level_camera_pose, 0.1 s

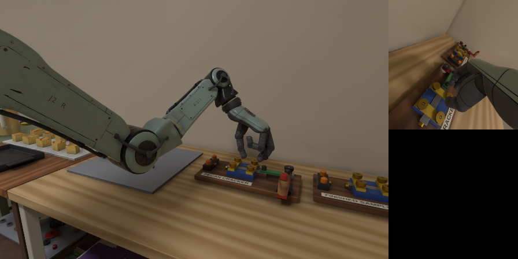R 190 263 716, 0 100 0, 93 0 -36, 33, tips 19 30 148, 31 82 150, 8 82 150, -13 49 79. Base. Camera 362, 0 24 97, 100 0 0
R547566429500600500593500464033t500500500i500500500m500500500r500500500 B500500500

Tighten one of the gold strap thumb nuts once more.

R549566431500600500599500489032
